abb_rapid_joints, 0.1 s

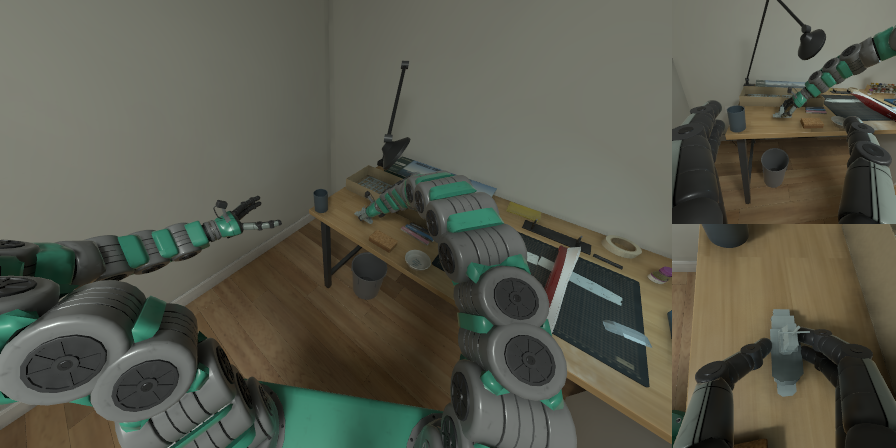R joints 6 20 -10 17 64 10 0, 864 -13 45, 49 41 -77, 77 -63 15, 25, tips 0 -21 145, 12 19 145, -12 23 147. L joints 43 9 29 33 40 17 -51, 553 308 280, 72 -70 -7, -69 -72 4, 126, tips 0 75 145, 12 -74 147, -12 -74 147. Camera 32 11 737, 73 10 -68, 13 -99 0
T_ROB_R: MoveAbsJ [5.9,19.8,-10.3,16.6,63.9,9.6,0.0], vmax, fine, tool0;
T_ROB_R: g_MoveTo 25.0;
T_ROB_R: Set_thumb [0.0,-20.9,145.3];
T_ROB_R: Set_index [11.5,19.2,145.5];
T_ROB_R: Set_middle [-11.5,23.3,146.7];
T_ROB_L: MoveAbsJ [43.3,9.4,28.8,32.9,40.0,17.0,-51.1], vmax, fine, tool0;
T_ROB_L: g_MoveTo 126.1;
T_ROB_L: Set_thumb [0.0,75.2,145.4];
T_ROB_L: Set_index [11.5,-74.1,146.5];
T_ROB_L: Set_middle [-11.5,-74.1,146.5];

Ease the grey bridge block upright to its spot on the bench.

T_ROB_R: MoveAbsJ [6.0,19.8,-10.2,16.6,63.8,9.7,-0.2], vmax, fine, tool0;
T_ROB_R: g_MoveTo 10.6;
T_ROB_R: Set_thumb [0.0,-13.8,142.8];
T_ROB_R: Set_index [11.5,16.0,144.7];
T_ROB_R: Set_middle [-11.5,14.6,144.7];
